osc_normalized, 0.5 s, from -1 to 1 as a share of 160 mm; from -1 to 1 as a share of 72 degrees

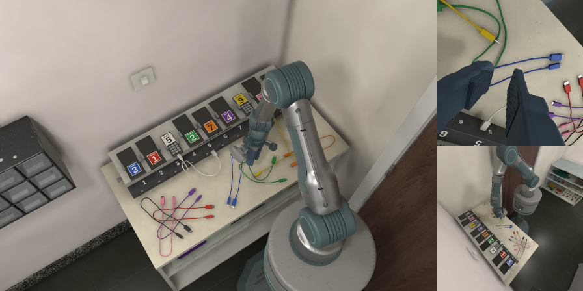R 441 -39 938, -8 20 -98, -34 92 21, 21. Base. Camera -120 429 2403, 42 -24 -88, -55 -84 -3

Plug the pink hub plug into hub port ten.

[0.189, 0.726, 0.002, 0.005, -0.001, -0.218, 0.54, 0.000, 0.000, 0.000]
